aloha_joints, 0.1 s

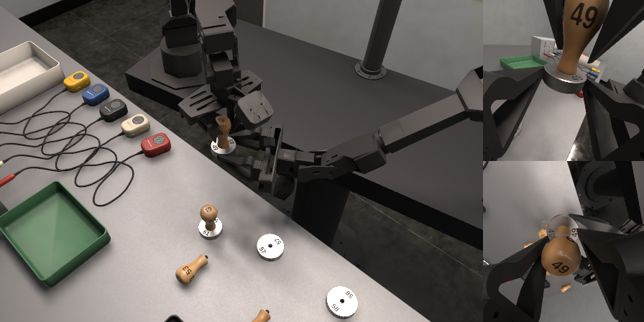R joints 49 22 67 0 90 -22, 372 -118 215, 1 0 -100, -94 33 -1, 37. L joints 58 37 92 162 40 14, 371 -113 173, 35 -94 -2, -94 -35 0, 49. Camera 796 194 756, -54 -35 -76, -53 85 -1
[1.020, 0.639, 1.614, 2.831, 0.690, 0.237, 0.73, 0.847, 0.389, 1.170, -0.003, 1.576, -0.384, 0.56]

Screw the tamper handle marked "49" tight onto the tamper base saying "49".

[1.020, 0.639, 1.614, 2.831, 0.690, 0.237, 0.58, 0.847, 0.389, 1.170, -0.003, 1.575, -0.473, 0.55]
